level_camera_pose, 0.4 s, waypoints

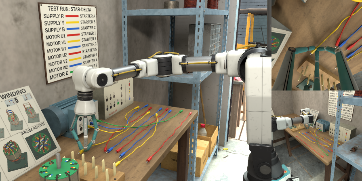R -206 502 947, -5 100 -8, 95 2 -32, 5, tips 0 -14 198, 5 5 197, -5 4 197. Base. Camera 533, 0 27 96, 100 1 0
R448626487495600492595502468005t500500500i500500500m500500500 B500500500

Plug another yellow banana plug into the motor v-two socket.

R453611497492600496578504437007t500519493i485484491m513487493
